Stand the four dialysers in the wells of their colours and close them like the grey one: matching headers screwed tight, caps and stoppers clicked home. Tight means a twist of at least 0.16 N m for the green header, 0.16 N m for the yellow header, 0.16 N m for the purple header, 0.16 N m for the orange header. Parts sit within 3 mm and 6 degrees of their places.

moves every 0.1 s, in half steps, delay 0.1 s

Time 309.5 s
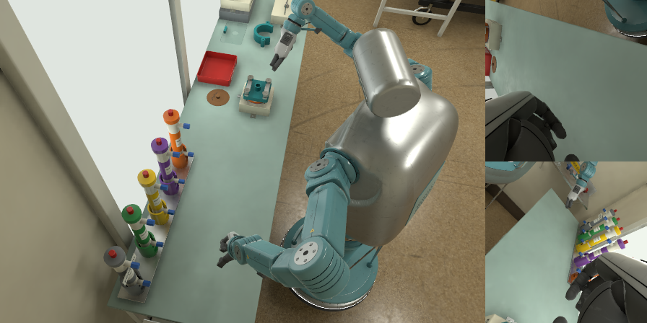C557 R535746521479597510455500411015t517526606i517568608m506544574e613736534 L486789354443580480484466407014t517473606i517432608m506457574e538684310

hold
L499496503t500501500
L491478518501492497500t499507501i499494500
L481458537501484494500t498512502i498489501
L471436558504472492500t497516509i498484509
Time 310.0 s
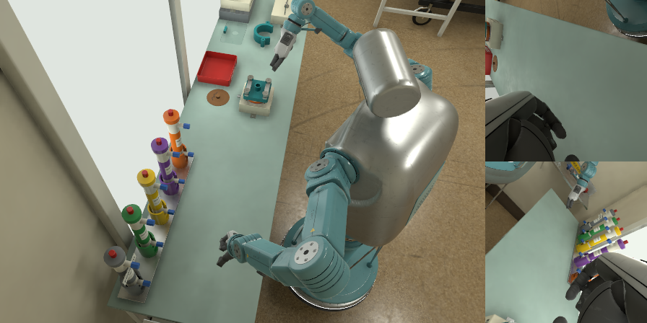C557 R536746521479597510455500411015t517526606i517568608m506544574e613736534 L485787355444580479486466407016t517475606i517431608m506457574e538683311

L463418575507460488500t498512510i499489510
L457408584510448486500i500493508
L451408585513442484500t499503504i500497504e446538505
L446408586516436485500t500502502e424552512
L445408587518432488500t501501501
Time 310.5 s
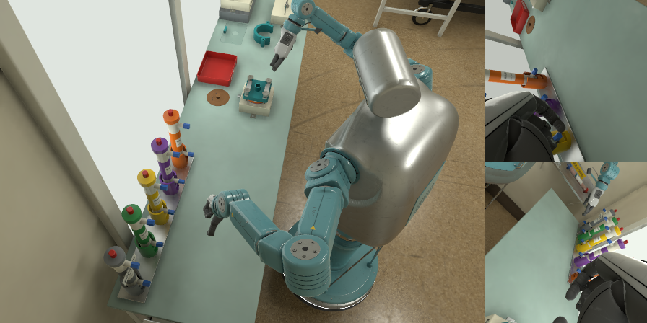C557 R536747521479597510455500411015t517526606i517568608m506544574e613736534 L476766374465588467520472406041t514492617i515414619m506457574e530687312

L442412586522428490500
L441418585523428492500
L438426580523430495500
L439434574522434497500e393618617
L434438577522434500500e411580633
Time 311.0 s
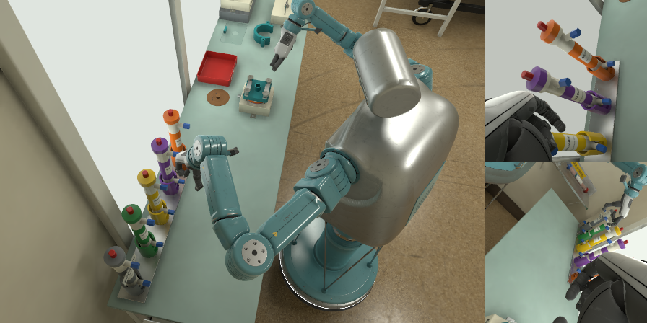C557 R535747521479597510455500411015t517526606i517568608m506544574e613736534 L460741399498597475576485437042t515492618i515414620m506457574e496717333

L429438585519434504500e427532640
L430446587516438506500e447490624
L432454581516446509500e465464600
L443474562511460509500e480466571
L462498540506474508500
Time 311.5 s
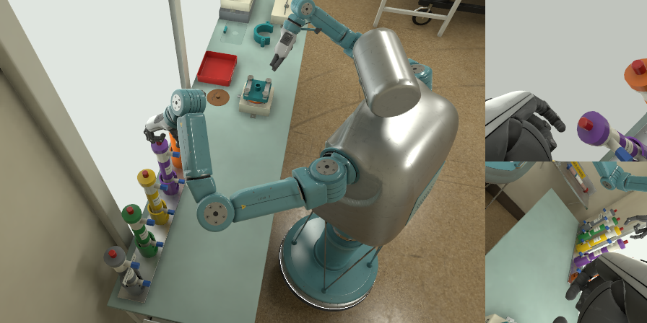C557 R535746521479597510455500411015t517526606i517568608m506544574e613736534 L444728420505600493598493481042t515492618i515414620m506457574e484717360

L477528520506480508500
L489556505507480507500
L498570497505482504500
L501566497502488503500t500499499i500501498
L500544500502494503500t500495492i500505492
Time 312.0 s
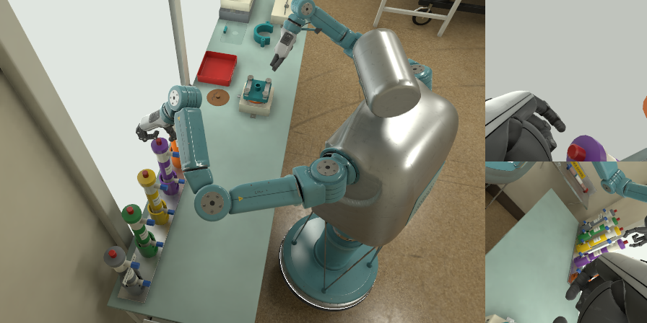C557 R535746521479597510455500411015t517526606i517568608m506544574e613736534 L438737426501600499600499502042t515492618i515414620m506457574e483720364

L500520500501498502500
Lt500496493i501504493
L500502500t501495494i501504494
Li501505496
Lt500496498i500505498
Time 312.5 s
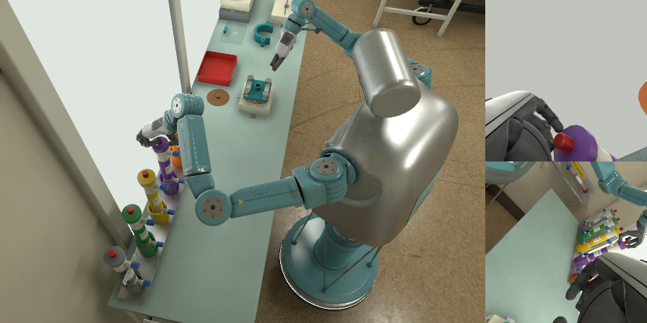C557 R535746521479597510455500411015t517526606i517568608m506544574e613736534 L438743426500600500600500505032t516486609i516421610m506457574e483723362

Lt500499500i500501500
Lt500497500i500503499m500500498
Lm500500497
Lt500496499i500504499
Lt500495499m500500498
Li500504499
Lm500500499
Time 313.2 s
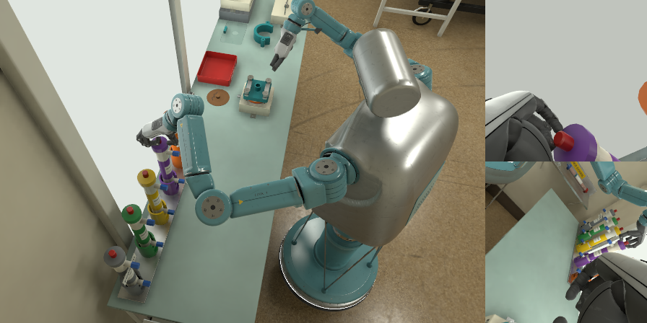C557 R536746521479597510455500411015t517526606i517568608m506544574e613736534 L438743426500600500600500505028t516483607i516423608m506457570e483723362

Lm500500499
hold
hold
hold
L499502503
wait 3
L501502497502504499500
L501502494502506499500
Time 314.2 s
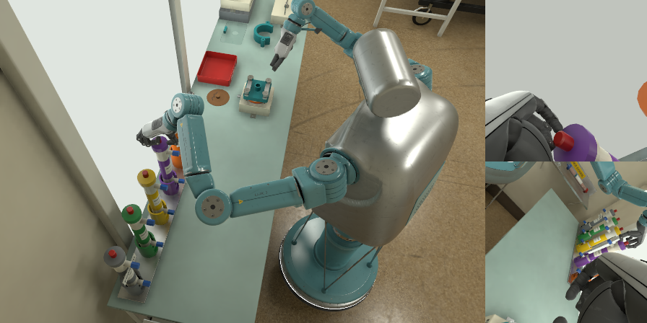C557 R536746521479597510455500411015t517526606i517568608m506544574e613736534 L438743426500600501600500504028t516483607i516423607m506457570e484723362

L500502493503508501500
L500500493503508501500
hold
hold
L500500500
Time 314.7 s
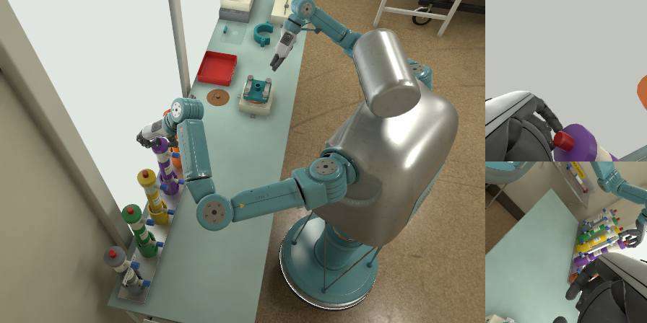C557 R535746521479597510455500411015t517526606i517568608m506544574e613736534 L439743425500600502600500499028t516483607i516423607m506457570e484723359

hold
Lt500496499
Lt500499500i500501500
L500498500t500501500i500499500
hold
Lt500503501i500498502
Lt499503502i499497504
L500496500t499506506i499496507m500500501
L500474500t499504505i499495507m500500502
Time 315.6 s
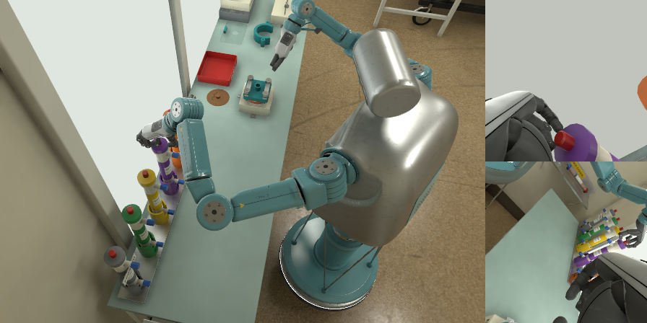C557 R535746521479597510455500411015t517526606i517568608m506544574e613736534 L439742425500600502600500499034t515487610i515419612m506457570e484723359

L500450500i500498503m500500503
L504440499t500501502m500500503
L513442498
L538440492e499466496
L565436486e503452479
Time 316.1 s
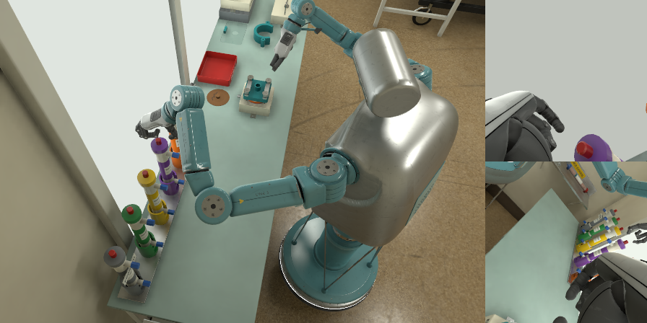C557 R535747521479597510455500411015t517526606i517568608m506544574e613736534 L442728424500600502600500499038t515490614i515417615m506457574e483716362

L583434481e507438474
L589436482e512426468
Re500498500 L580444483e518422466
L564458484e521434470
L539476491e514460481
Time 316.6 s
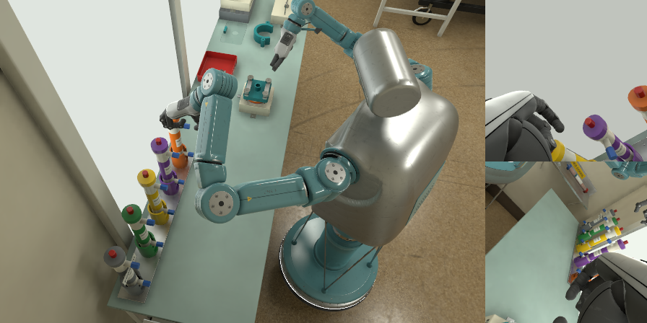C557 R536746521479597510455500411015t517526606i517568608m506544574e613736534 L463712419499600502600501499038t515490614i515417615m506457574e487698354

L517490496
hold
L498500501
hold
hold
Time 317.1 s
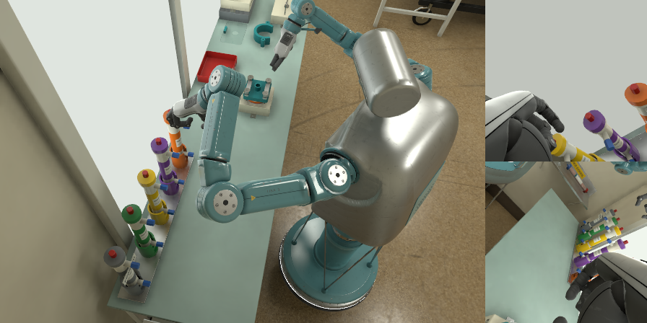C557 R535746521479597510455500411015t517526606i518568608m506544574e613736534 L465711419500600502600500499038t515490614i515417615m506457574e488696353

hold
hold
hold
hold
hold
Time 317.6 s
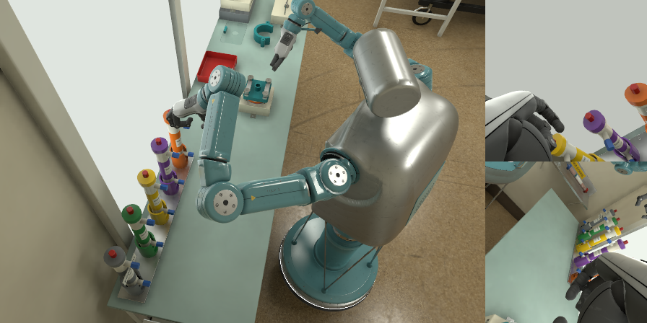C557 R536746521479597510455500411015t517526606i517568608m506544574e613736534 L465711419500600502600500499038t515490614i515417615m506457574e487696353

hold
hold
hold
hold
hold
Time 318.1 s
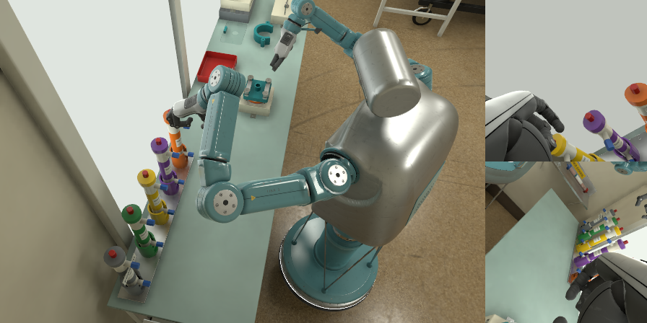C557 R535746521479597510455500411015t517526606i517568608m506544574e613736534 L465711419500600502600500499038t515490614i515417615m506457574e487696353

done
